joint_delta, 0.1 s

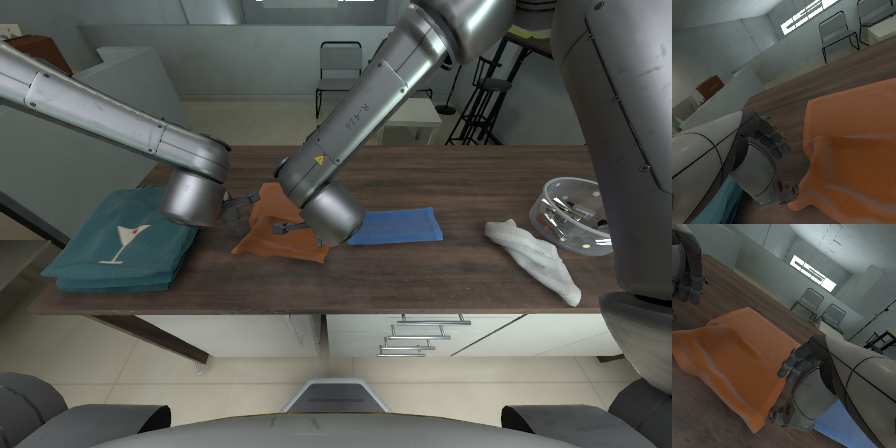R joints 124 24 -113 120 -121 59 -45, 486 41 943, 8 8 -99, 100 4 8, 42, tips 14 22 134, 25 80 135, 7 80 135, -11 80 132. L joints 116 64 -125 132 -128 67 -48, 517 259 943, 11 -3 -99, -87 -49 -8, 42, tips 14 -21 134, 25 -80 135, 6 -80 135, -11 -81 132. Torso joints 684. Base. Head 0 49. Camera 134 2 1380, 66 0 -75, 0 -100 0

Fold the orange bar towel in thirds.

R498502496489505494488499t500500500i500500500m500500500r500500500 L500502497491494484480501t500500500i500500500m500500501r500500500 B500500500 E500500
